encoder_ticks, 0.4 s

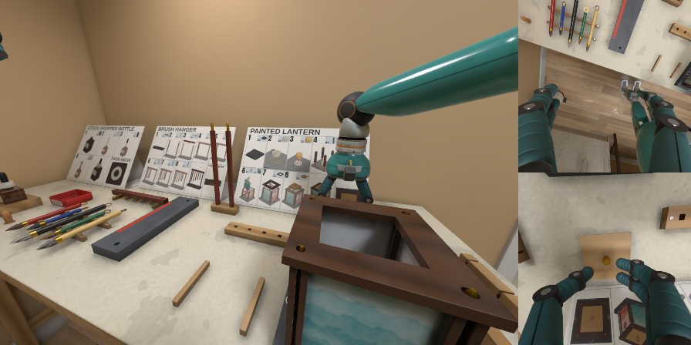R joints 92 38 -87 58 97 -75 -36, 595 -163 76, 0 0 -100, 28 96 0, 31, tips 0 -24 145, 12 24 147, -12 24 147. L joints 97 93 -61 94 -72 110 -62, 415 419 376, -1 0 -100, 1 -100 0, 126, tips 0 75 145, 12 -74 147, -12 -74 147. Torso joints 473. Base. Camera 201 7 290, 95 7 -29, 8 -100 0
3095,2486,1056,2712,3151,1193,1640,31,0,-24,145,12,24,147,-12,24,147,3155,3109,1360,3113,1227,3302,1343,126,0,75,145,12,-74,147,-12,-74,147,473,0,0,2048

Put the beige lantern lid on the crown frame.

3070,2448,1032,2656,3156,1230,1615,26,0,-20,145,12,19,147,-12,19,147,3154,3108,1359,3113,1227,3301,1343,126,0,75,145,12,-74,147,-12,-74,147,473,0,0,2048
